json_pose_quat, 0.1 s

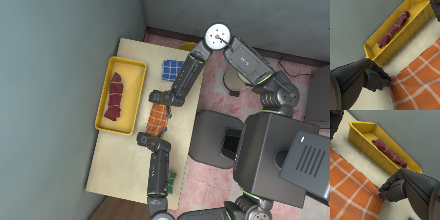R 522 -109 30, -4 0 -100, 100 1 -4, 0, tips 12 33 105, 18 41 105, 4 42 106, -11 38 102, -23 40 92. L 525 80 30, -5 0 -100, -100 0 5, 0, tips 13 -37 105, 19 -44 106, 6 -42 105, -10 -38 102, -23 -40 92. Base. Camera 443 -5 995, 2 -7 -100, -96 -27 0
{"right": {"position": [0.522, -0.109, 0.030], "rotation": [0.015, -0.704, -0.710, 0.015], "gripper": 0.000, "thumb": [0.012, 0.033, 0.105], "index": [0.018, 0.041, 0.105], "middle": [0.004, 0.042, 0.106], "ring": [-0.011, 0.038, 0.102], "little": [-0.023, 0.040, 0.092]}, "left": {"position": [0.525, 0.080, 0.030], "rotation": [0.017, 0.709, -0.705, -0.017], "gripper": 0.000, "thumb": [0.013, -0.037, 0.105], "index": [0.019, -0.044, 0.106], "middle": [0.006, -0.042, 0.105], "ring": [-0.010, -0.038, 0.102], "little": [-0.023, -0.040, 0.092]}, "base": [0.000, 0.000, 0.000]}

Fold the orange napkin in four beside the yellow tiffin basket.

{"right": {"position": [0.524, -0.109, 0.023], "rotation": [0.012, -0.704, -0.710, 0.007], "thumb": [0.017, 0.066, 0.088], "index": [0.016, 0.023, 0.096], "middle": [0.004, 0.032, 0.101], "little": [-0.024, 0.040, 0.092]}, "left": {"position": [0.526, 0.080, 0.023], "rotation": [0.008, 0.709, -0.705, -0.007], "thumb": [0.016, -0.068, 0.088], "index": [0.016, -0.025, 0.098], "middle": [0.004, -0.033, 0.100], "little": [-0.024, -0.040, 0.092]}}
